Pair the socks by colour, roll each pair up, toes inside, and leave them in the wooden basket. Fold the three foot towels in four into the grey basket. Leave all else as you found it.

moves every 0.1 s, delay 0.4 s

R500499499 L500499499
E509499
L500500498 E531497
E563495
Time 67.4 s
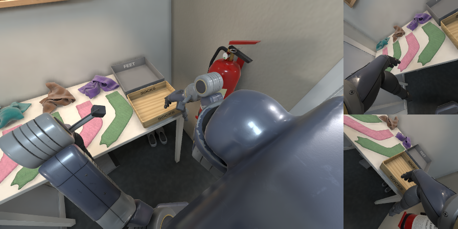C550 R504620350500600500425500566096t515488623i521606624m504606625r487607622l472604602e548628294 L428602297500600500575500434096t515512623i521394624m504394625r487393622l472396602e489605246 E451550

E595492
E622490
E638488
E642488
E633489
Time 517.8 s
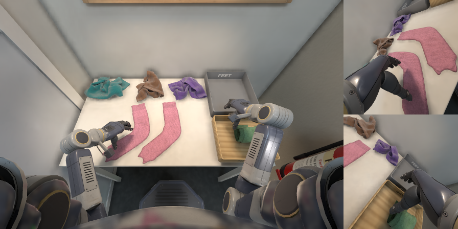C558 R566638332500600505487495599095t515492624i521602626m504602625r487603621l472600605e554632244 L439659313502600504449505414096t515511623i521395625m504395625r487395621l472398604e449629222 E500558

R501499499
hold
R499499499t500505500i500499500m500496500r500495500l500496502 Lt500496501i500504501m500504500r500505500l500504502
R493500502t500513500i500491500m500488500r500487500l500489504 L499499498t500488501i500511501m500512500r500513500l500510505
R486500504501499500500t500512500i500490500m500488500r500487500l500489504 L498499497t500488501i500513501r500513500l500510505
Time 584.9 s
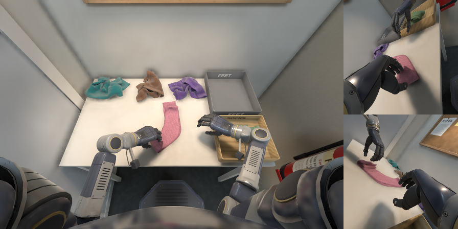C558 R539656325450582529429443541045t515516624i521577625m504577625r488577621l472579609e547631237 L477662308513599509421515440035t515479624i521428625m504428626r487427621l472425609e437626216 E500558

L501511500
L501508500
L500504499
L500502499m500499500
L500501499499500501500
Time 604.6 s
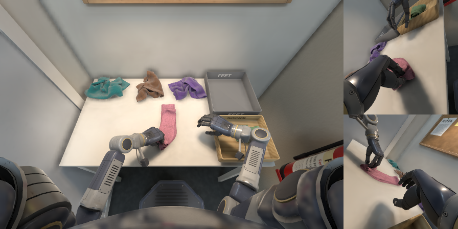C558 R539656325450582529429442541045t515516624i521577625m504577625r488577621l472579609e547631237 L483671312513599510422516439004t515464625i521444627m504445626r488451622l472451609e433627220 E500558

L505488502493492508500
L504488502492492509500
L505490501492491508500
L505491501491491508500
L505491502491491507500
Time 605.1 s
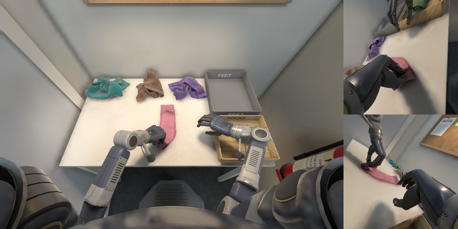C558 R539656325450582529429443541045t515516624i521577625m504577625r488577621l472579609e547631237 L484668312503600501427503432004t515465626i521445627m504445626r487451622l472451609e435628223 E500558

L505492502491491507500
L505494501490491507500
L505494502491490507500
L505496502491490507500
L505498502490491506500t502480493
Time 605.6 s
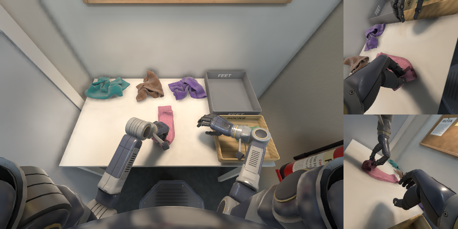C558 R539656324450582529429443541045t515516624i521577625m504577625r488577621l472579609e547631237 L486663313490598484441481422004t514465626i521445626m504446626r487452622l472451609e443631235 E500558

L504500503489491505500
L503500504489491505500
L503500504489492504500
L502500504489492504500
L502501504490492504500
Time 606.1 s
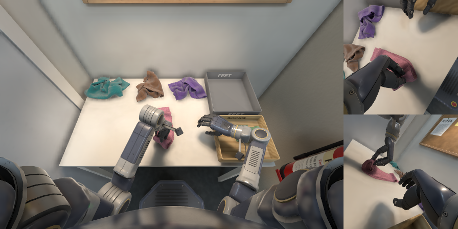C558 R539656324450582529429443541045t515516624i521577625m504577625r488577621l472579609e547631237 L489661313482591463459459418004t514465626i521446626m504446626r487452622l472451609e452631247 E500558

L502500504491493504500
L501500503493494503500
L500500502495495502500
hold
hold
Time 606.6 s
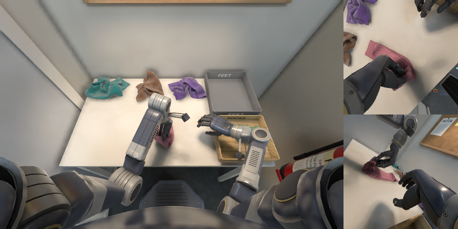C558 R539656324450582529429443541045t515516624i521577625m504577625r488577621l472579609e547631236 L490661315483580442476440424004t514465626i521446626m504446626r487452622l472451609e460629258 E500558

L500500499500500500500
L500500499
hold
hold
L499502499499500500500
L499504499
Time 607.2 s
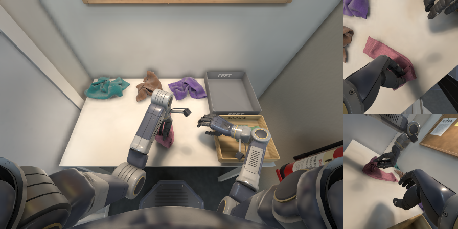C558 R539656324450582529429442541045t515516624i521577625m504577625r488577621l472579609e547631237 L491661316484575436481434427004t514465625i521446626m504446626r487452622l472451609e463627262 E500558

L500506500498499501500
L500508500497498501500
L500507501497498501500
L500505502
L500503504499498500500
L501502507499497500500
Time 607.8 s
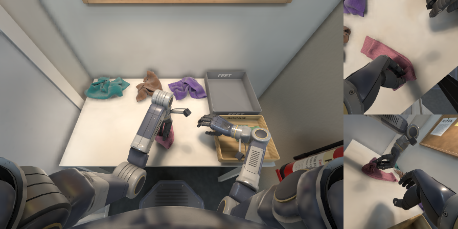C558 R539656324450582529429442541045t515516624i521577625m504577625r488577621l472579609e547631237 L491663316484574435482433428004t514465625i521446626m504446626r487452622l472451609e463627263 E500558

L501502509499497500500
L501501510499498500500
L501502509500498500500
L500502508501498500500
L500502507501497500500
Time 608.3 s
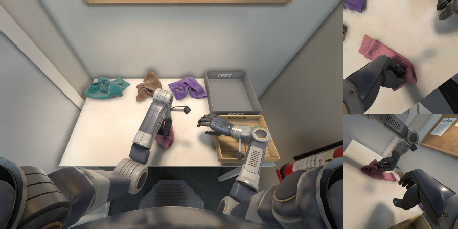C558 R539656324450582529429442541045t515516624i521577625m504577625r488577621l472579609e547631237 L491666319487571431486430430004t513465625i521446626m504446626r487452622l472451609e465626266 E500558

L500502508
L500503507501498500500
L500503506501498500500
L499502505
L499501504500499500500
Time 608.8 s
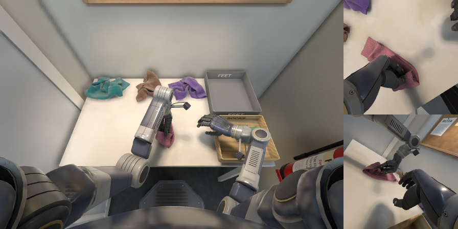C558 R539656324450582529429442541045t515516624i521577625m504577625r488577621l472579609e547631236 L492667323489571430489430430004t513465625i521446626m504446626r487452622l472451609e466624270 E500558

hold
hold
hold
hold
hold
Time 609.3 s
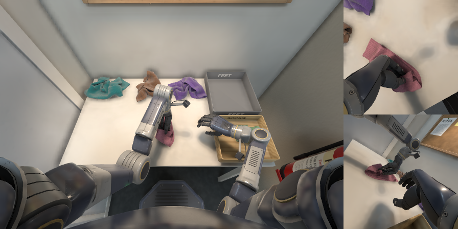C558 R539656324450582529429442541045t515516624i521577625m504577625r488577621l472579609e547631236 L492668327491571431491430429004t513465625i521446626m504446626r487452622l472451609e467622272 E500558

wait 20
L500499500501499500500t503483494i499509497m501505498r500499500l500498500
L500498501502498500500t502492497i500502499m500499499r500493500l499493501
L499498501t502501498i500494499m500493499r500487501l499487501
L499498501502499499500t502505499i500490499m500492499r501490500l500485500
L499498502502498499500t501506500m500493500r500492499l501490500
Lm500497500r500495499l501495499
L500499500501499500500i500499500
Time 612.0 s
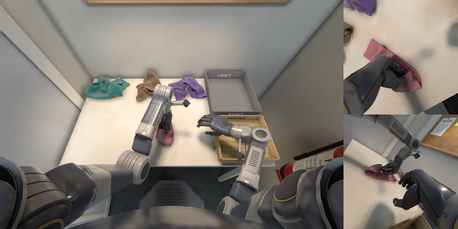C558 R539656324450582529429442541045t515516624i521577625m504577625r488577621l472579609e547631236 L492668328492572431492431428004t513465625i521445626m504445626r487450622l472449610e467622272 E500558

L500499500t501500500i500501500
Lt500499500
hold
hold
hold
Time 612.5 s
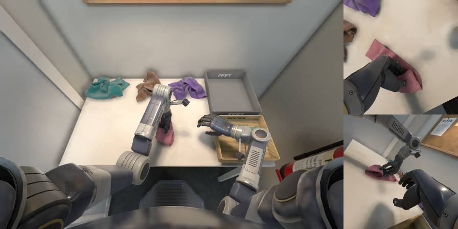C558 R539656324450582529429442541045t515516624i521577625m504577625r488577621l472579609e547631236 L492668329495574433493433426019t515470624i521436625m504436625r488437621l472434609e467623271 E500558

hold
L500499502501500500500t500503500i500498500m500498500r500498500l500498500
L500499505503500500500t500506500i500494500m500494500r500494500l500494500
L500498508505500500500m500495500
L500497509507500499500
L500493509511500499500
L500489506514500499500
L500485502515500499500
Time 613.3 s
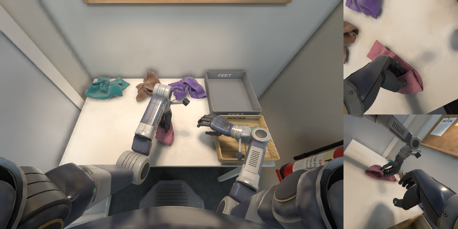C558 R539656324450582529429442541045t515516624i521577625m504577625r488577621l472579609e547631236 L492667330495576435493435425023t515472625i521434625m504434625r488434621l472432609e467623272 E500558

L500484499514500498500
L500484497513500498500
L499484497514500499500
L499487495514501499500
L499490493513502498500
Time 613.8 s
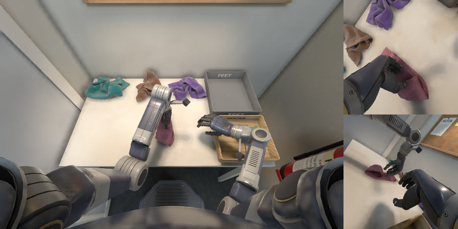C558 R539656324450582529429442541045t515516624i521577625m504577625r488577621l472579609e547631236 L493663335496588452493452413029t515475624i521431625m504431625r488430621l472428609e464625267 E500558

L499492490513503498500
L498493487514503498500
L498493484514502498500
L498494482514502498500
L497496480513503498500
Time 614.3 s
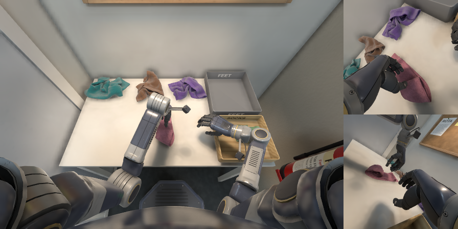C558 R539656324450582529429442541045t515516624i521577625m504577625r488577621l472579609e547631236 L493656334498597477490477403029t515475624i521431625m504431625r488430621l472428609e458629256 E500558

L498497480511503498500
L498498483509502499500
L498499487507501499500
L499500493
hold
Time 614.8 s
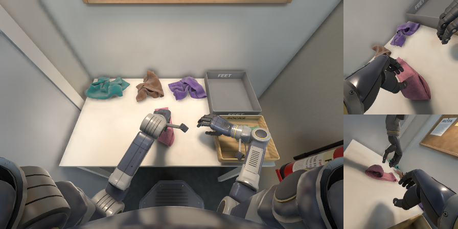C558 R539656324450582529429442541045t515516624i521577625m504577625r488577621l472579609e547631237 L492653327501600503485503401029t515475624i521431625m504431625r488430621l472428609e445632240 E500558

L500500499500500500500
hold
Lt500504500i500497500m500497500r500497500l500496500
L499501496t500508500i500493500m500493500r500493500l500493500
L498503493501501500500t500507500
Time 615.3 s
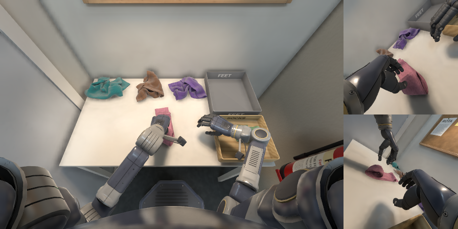C558 R539656325450582529429443541045t515516624i521577625m504577625r488577621l472579609e547631237 L492652322503599513483514402029t515475624i521431625m504431625r488430621l472428609e438630232 E500558

L497506490502502500500
L496508488502502500500
L496509487502502499500
L496510488502502499500e483494490
L497511492502502500500
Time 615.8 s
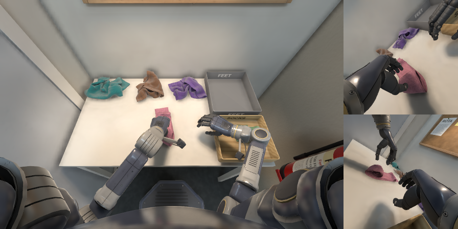C558 R539656324450582529429443541045t515516624i521577625m504577625r488577621l472579609e547631237 L491654320503599514482515403042t515482624i521424625m504424625r488424621l472422609e436630230 E500558

L499512496502501500500
L499513498
L500513498
L500514499
L500515499500501500500
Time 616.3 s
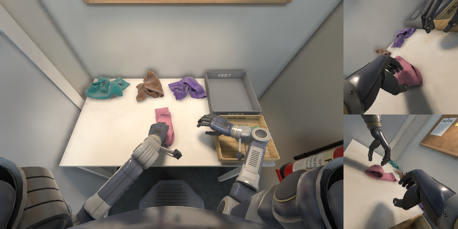C558 R539656325450582529429443541045t515516624i521577625m504577625r488577621l472579609e547631237 L490659315504598518478518404044t515483624i521424625m504424625r488423621l472422609e428627225 E500558

L500514500
L500513500
L500511500
L500508499
L500504499
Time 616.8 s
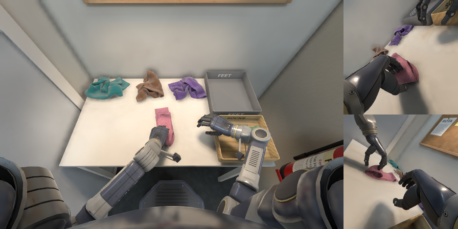C558 R539656325450582529429443541045t515516624i521577625m504577625r488577621l472579609e547631237 L490667315504598518477519404044t515483624i521424625m504424625r488423621l472422609e427627223 E500558

hold
hold
Lt500494500i500505500m500505500r500505500l500505500
hold
Lt500494500i500505500m500505500r500505500l500505500
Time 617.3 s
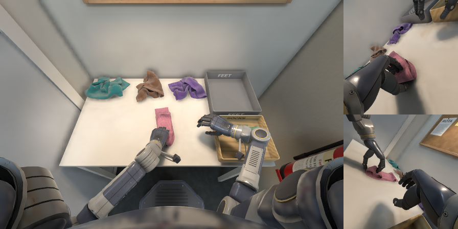C558 R539656325450582529429443541045t515516624i521577625m504577625r488577621l472579609e547631237 L490671315505598519478519405044t515483624i521424625m504424625r488423621l472422609e427627223 E500558

L500502499t500495500i500505500m500505500r500505500l501505500
Lt500496500i500505500m500505500l501505500
Lt500496500i500506500m500505500r500505500l500505500
L499502498t500495500i500506500m500505500r500505500l500505500
L499502498498500500500t500495500i500506500m500505500r500505500l500505500
Lt500495500i500507500m500505500r500505500l500505500
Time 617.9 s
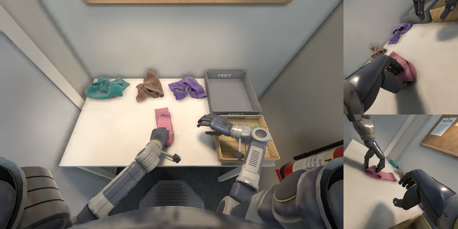C558 R539656325450582529429443541045t515516624i521577625m504577625r488577621l472579609e547631237 L490671316505598519478520405032t515476625i521429626m504429625r488429621l472428609e427627223 E500558

Lt500495500i500508499m500505500r500505500l500505500
L499503498t500494500i500509499m500505500r500505500l500505500
Lt500494499i500509499m500506500r500506500l500505500
L499503498t499493499i500508499m501506500r500506500l500505500
Lt499493499i500502499m501506499r500506500l500505500
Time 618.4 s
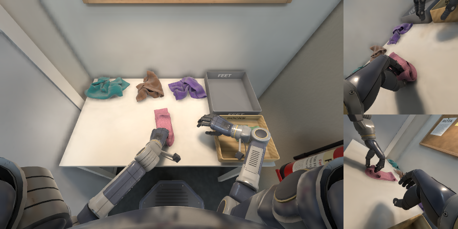C558 R539656325450582529429443541045t515516624i521577625m504577625r488577621l472579609e547631237 L490671316505598518478519404020t515470625i521435626m504435625r487436622l472436609e428627223 E500558

L499504498t499493499m500507499r500506499l500505500
L499504498498500501500t499498499m500504499r500507499l500505500
Lt500492497i499508498r500505499l500501500
Lt500487496i499511498m501504498
L499504498t501482494i499512496m500505497
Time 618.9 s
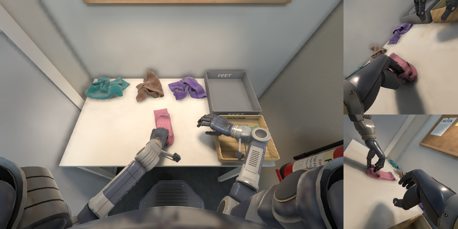C558 R539656325450582529429443541045t515516624i521577625m504577625r488577621l472579609e547631237 L490671316505598518478519404010t516466625i521440626m504441626r487444622l472445609e428627223 E500558

Lm500505498
hold
hold
Li500511497
L499502499498499501500
L499499499496498501500
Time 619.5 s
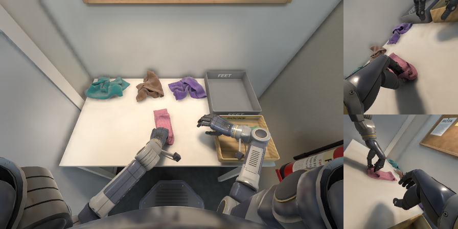C558 R539656325450582529429443541045t515516624i521577625m504577625r488577621l472579609e547631237 L490671316505598518477518404006t516464625i521443626m504442625r487448622l472447609e428627224 E500558

L499496499493498502500l501501500
L500493500490498502500
L501489502489497502500
L501487502488496502500
L501487501488496502500
L500488501487496502500
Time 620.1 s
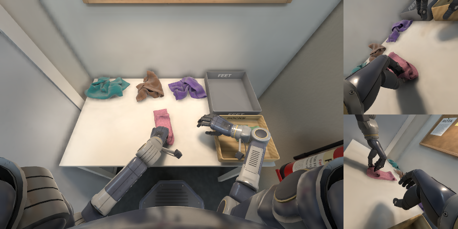C558 R539656325450582529429443541045t515516624i521577625m504577625r488577621l472579609e547631237 L490669316502599510479511403005t516464625i522443626m504443625r487448622l472447609e430628226 E500558

L500489502486495502500
L501489502486494502500
L501490501486494502500
L500492501486494501500
L500495502486494501500
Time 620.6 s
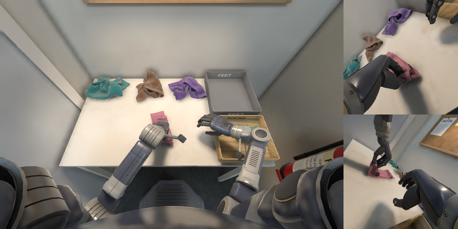C558 R539656324450582529429443541045t515516624i521577625m504577625r488577621l472579609e547631237 L490664316499599489486490402005t515464625i522444626m504443625r487449622l473448609e441631235 E500558

L500497502487494501500
L500498503487494500500
L499499504486494499500
L498500505486495499500
L498500505487495500500
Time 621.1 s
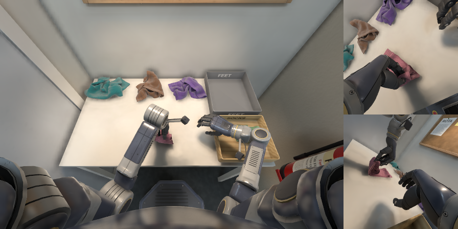C558 R539656324450582529429443541045t515516624i521577625m504577625r488577621l472579609e547631237 L490659316500593463498463407005t515464625i522444626m504443625r487449622l473448609e453631248 E500558

L499500504490496500500
L499500503492497499500
L499500501495498500500
L499500500498499500500
hold
